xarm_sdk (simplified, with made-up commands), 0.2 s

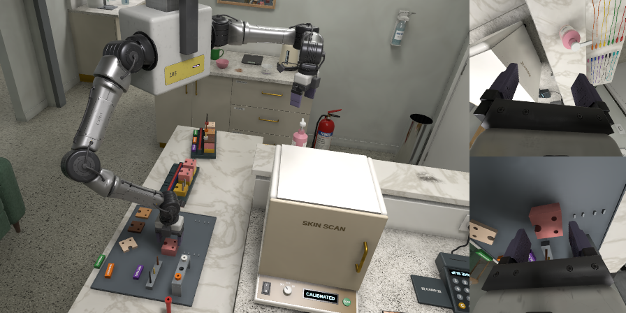R 284 -286 73, 0 0 -100, 87 50 0, 68. L 485 209 560, 0 0 -100, 0 100 0, 94. Base. Camera 1034 -961 1134, -48 68 -56, 78 62 7
right.set_servo_cartesian([283.7, -286.4, 72.9, -180.0, 0.0, 119.7])
right.set_gripper_position(613)
left.set_servo_cartesian([484.7, 209.1, 559.9, -180.0, 0.0, -180.0])
left.set_gripper_position(850)
base.move(0.0, 0.0, 0.0)

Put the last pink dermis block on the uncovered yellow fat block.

right.set_servo_cartesian([282.7, -286.2, 58.2, -180.0, 0.0, 119.7])
left.set_servo_cartesian([484.6, 209.2, 559.9, -180.0, 0.0, -180.0])
base.move(0.0, 0.1, 0.0)
